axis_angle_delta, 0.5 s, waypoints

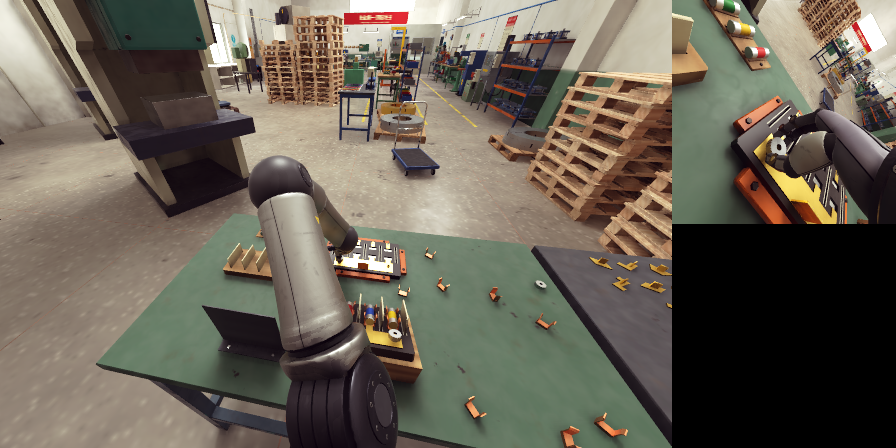R 147 -619 889, 1 -1 -100, 16 -99 1, 19, tips 13 24 104, 21 56 105, 4 56 105, -8 35 47. Base. Head -80 38. Camera 65 -87 1456, 14 -78 -62, -98 -17 0

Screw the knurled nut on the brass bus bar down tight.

position: 0.1 0.0 0.0; rotation: 0.01 0.00 -1.00 66.1; gripper: 0.4; thumb: 0.3 2.7 -1.1; index: -0.3 -1.5 -0.5; middle: 0.0 -1.2 -0.5; ring: 0.0 0.1 -0.1
base: 0.0 0.0 0.0
